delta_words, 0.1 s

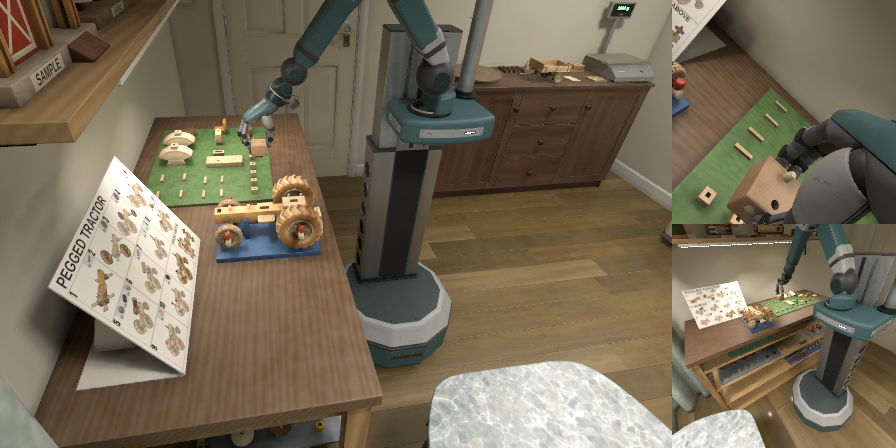R -212 552 1146, 0 100 0, -98 0 -18, 40, tips 15 19 124, 24 74 126, 7 74 125. Base. Camera 1560, 3 59 80, 100 -4 0

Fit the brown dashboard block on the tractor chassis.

R away 1 close 14t502527493i499486497m499487496 B562500502
